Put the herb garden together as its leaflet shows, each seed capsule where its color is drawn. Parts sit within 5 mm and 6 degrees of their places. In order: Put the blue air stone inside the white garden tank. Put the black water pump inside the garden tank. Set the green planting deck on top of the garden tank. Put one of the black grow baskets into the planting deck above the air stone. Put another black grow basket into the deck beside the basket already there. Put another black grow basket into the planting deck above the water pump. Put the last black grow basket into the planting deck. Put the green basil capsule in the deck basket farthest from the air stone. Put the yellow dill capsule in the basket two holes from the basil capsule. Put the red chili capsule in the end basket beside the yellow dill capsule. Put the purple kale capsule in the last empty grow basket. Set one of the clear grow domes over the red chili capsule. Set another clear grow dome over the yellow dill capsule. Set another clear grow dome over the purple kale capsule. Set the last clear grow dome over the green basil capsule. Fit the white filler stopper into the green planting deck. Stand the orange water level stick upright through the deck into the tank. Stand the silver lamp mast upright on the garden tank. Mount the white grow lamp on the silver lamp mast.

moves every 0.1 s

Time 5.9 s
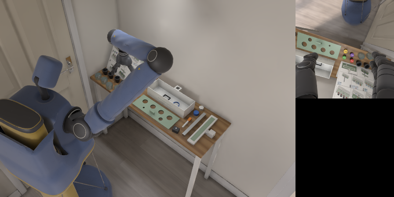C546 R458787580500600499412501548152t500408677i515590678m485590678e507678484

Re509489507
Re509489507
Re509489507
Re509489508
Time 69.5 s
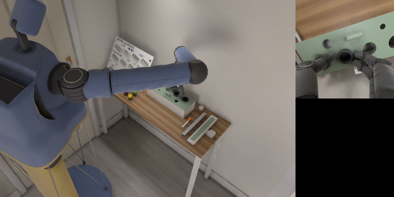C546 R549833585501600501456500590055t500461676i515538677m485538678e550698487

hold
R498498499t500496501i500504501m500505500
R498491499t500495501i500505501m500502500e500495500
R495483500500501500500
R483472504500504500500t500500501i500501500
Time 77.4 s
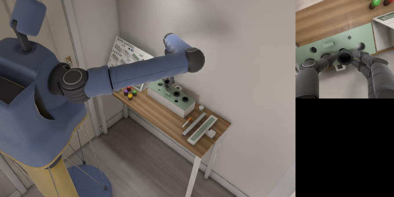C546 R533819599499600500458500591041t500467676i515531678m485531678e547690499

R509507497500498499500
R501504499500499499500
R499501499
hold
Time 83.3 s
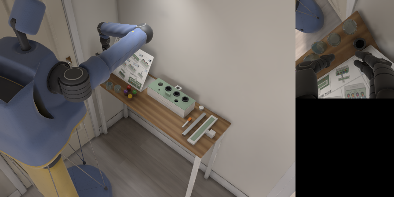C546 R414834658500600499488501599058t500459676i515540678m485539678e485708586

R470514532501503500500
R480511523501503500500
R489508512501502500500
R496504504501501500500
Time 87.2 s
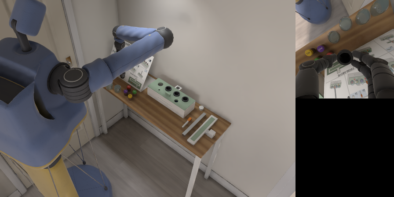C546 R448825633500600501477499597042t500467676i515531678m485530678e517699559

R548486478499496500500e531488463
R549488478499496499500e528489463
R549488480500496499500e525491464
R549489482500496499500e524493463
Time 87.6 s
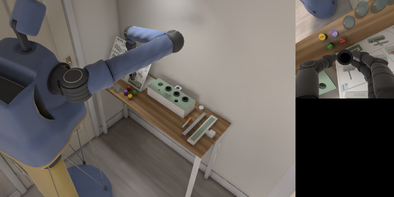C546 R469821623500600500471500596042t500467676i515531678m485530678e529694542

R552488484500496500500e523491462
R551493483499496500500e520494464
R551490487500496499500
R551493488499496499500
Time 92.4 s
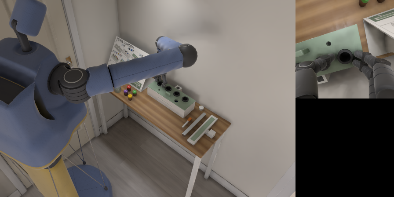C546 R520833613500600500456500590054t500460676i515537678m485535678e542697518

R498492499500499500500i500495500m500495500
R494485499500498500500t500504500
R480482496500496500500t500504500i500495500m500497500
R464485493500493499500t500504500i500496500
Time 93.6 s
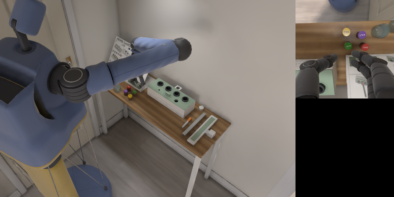C546 R475833606501600501432500574038t500469676i515529678m485529678e536698531

R481521496500495501500
R492514498500497501500
R498506499
R498502499
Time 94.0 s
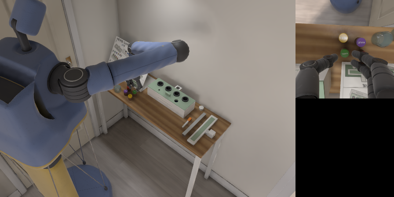C546 R470840605500600500428499570039t500469676i515530678m485529678e534702534

hold
hold
hold
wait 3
R500499499
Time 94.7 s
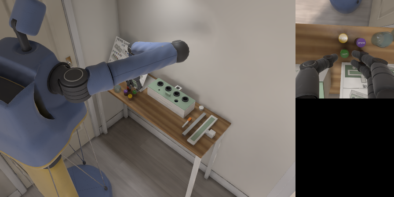C546 R470840605500600501428499570039t500469676i515530678m485529678e534703534

hold
hold
hold
R499506498500500499500
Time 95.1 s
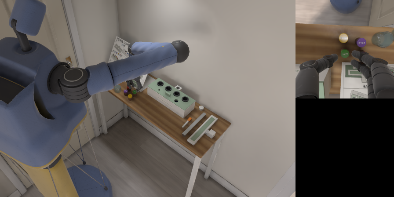C546 R470841605500600501428499570039t500469676i515530678m485530678e534703534

R500513497t500503500i500496500m500496500e498507503
R500517497t500504500i500495500m500495500
R500515500
R499509500t500504500i500495500m500495500
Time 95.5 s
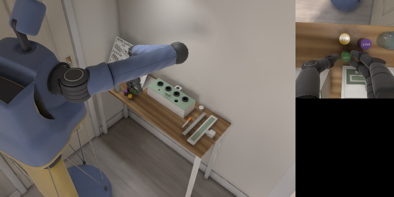C546 R471848604500600500428500570031t500472676i515525678m485525678e534706535

Rt500504500i500495500m500495500
R498499499i500495500m500495500
Rt500504500i500495500m500495500
Rt500501501i500495500m500495500
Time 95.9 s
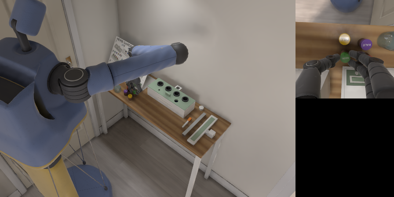C546 R470848604500600501428500570023t500475676i515521678m485521678e534707535

Rt500501500i500499500m500499500
R499498499t500504499i500498499m500497499
R499492499t500507497i500496498m500496498
R500483500t500508497i500495498m500495498
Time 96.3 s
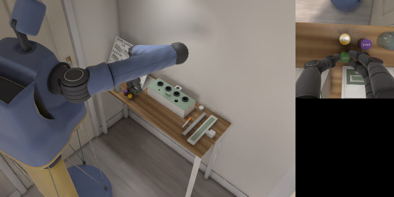C546 R471846604500600501428500570021t500476676i515520678m485520678e534706535

R504468501t500508497i500494498m500494498
R509457502e505474490
R520454504t500507498m500493498e508469484
R530458505
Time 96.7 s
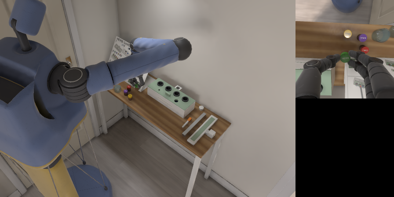C546 R477830605500600501428500570021t500477676i515520678m485520678e536696530

R538466506
R544471507
R546478508
R549482509e506490484
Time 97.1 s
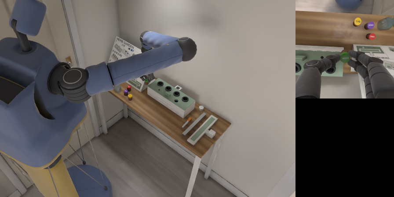C546 R496819608500600501428499570021t500476676i515520678m485519678e540689520

R550487508e504492488
R549490508
R543496507
R535501506
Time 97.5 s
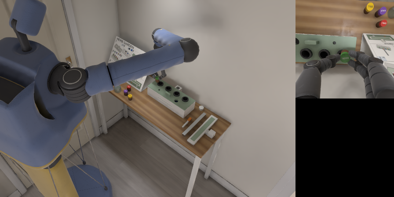C546 R516817611500600500428500570021t500476676i515520678m485519678e542687515

R521504504
R510504502
R502502500
R499500499
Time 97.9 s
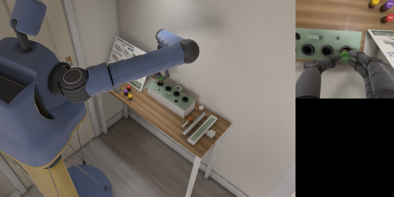C546 R521819612500600500428500570021t500476676i515520678m485519678e542688514

R498499499500500499500
hold
hold
hold
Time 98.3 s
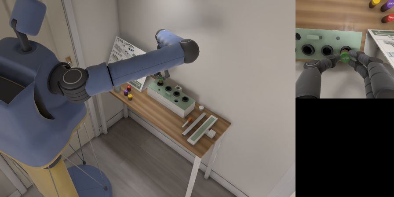C546 R521819612501600500428500570021t500476676i515520678m485519678e542688514

R497506502
R496513503501500500500
R497520502e498511507
R498522500
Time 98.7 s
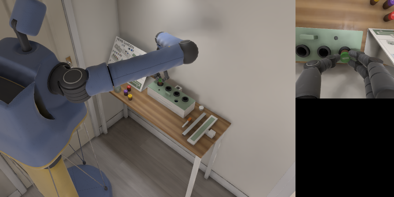C546 R520826613501600501428500570021t500476676i515520678m485519678e542691516

R499519500
R499513500
hold
R498501499
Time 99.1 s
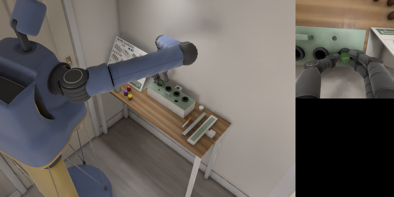C546 R520831613500600501428500570021t500476676i515520678m485519678e542694518

hold
hold
Rt500504499i500497499m500497499
Rt500501500i500500501m500499500
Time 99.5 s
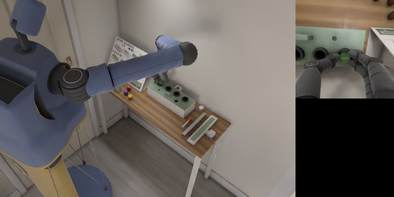C546 R520831613500600501428499570021t500476676i515519678m485519678e542694518

Rt500499500i500502500m500502500
Rt500497500i500503500m500503500
Rt500496500i500505500m500505500
Rt500495499i500508500m500508500
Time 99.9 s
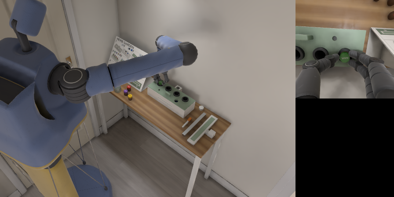C546 R520831613500600501428499570029t500471677i515522677m485522677e542694517

Rt500497500i500509501m500509501
Rt500499500i500508501m500509501
Rt500501500i500507501
Rt500501500i500502500m500501500
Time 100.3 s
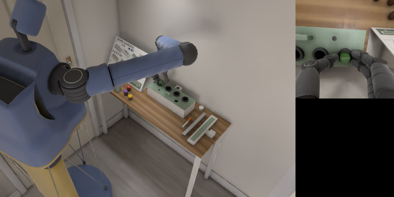C546 R520831613500600501428500570037t500470676i515530678m485530678e542694518

R498494499t500499500i500501500m500501500
R498488499i500499500m500499500
R490485496
R477488492500501500500t500499500
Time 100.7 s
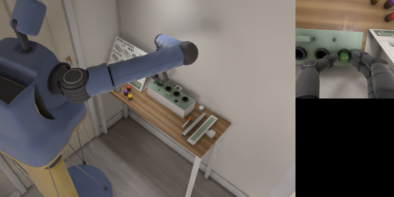C546 R517827612501600501428500570038t500469676i515530678m485530678e542693516

R464493487500502500500e500499500
R454499484499502500500e499501504
R449504483499502501500e497505508
R447507482499502501500
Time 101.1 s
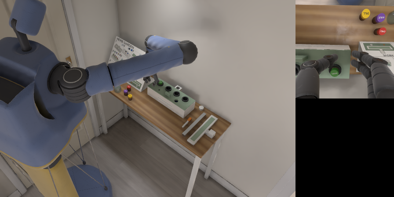C546 R498828606500600501431500572038t500469676i515530678m485529678e541692518

R449509482500502500500
R449510482500503500500
R449512482e494513515
R449513482499502501500e492513518
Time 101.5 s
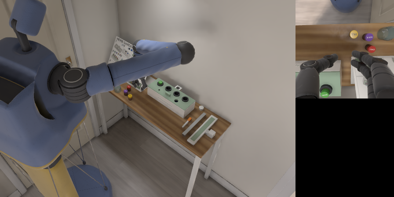C546 R477833599501600501433500574038t500469676i515530678m485529678e539697523

R454515484499502501500e491513519
R460516485499502501500
R471514489500502500500
R483510494
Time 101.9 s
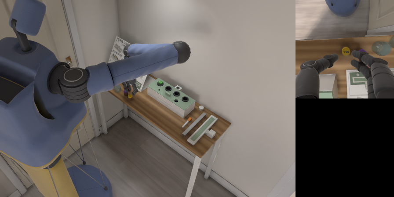C546 R463839594501600500436500576038t500469676i515530678m485529678e536702531

R492506498
R497503499
hold
hold
hold
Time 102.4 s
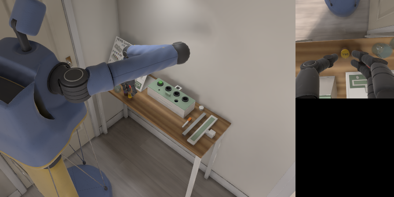C546 R462841594500600500435500576038t500469676i515530678m485529678e535704532

hold
R499506498
R499514498500501501500t500504500i500496500m500495500
R499517498t500505500i500495500
R499515499500500500500m500494500
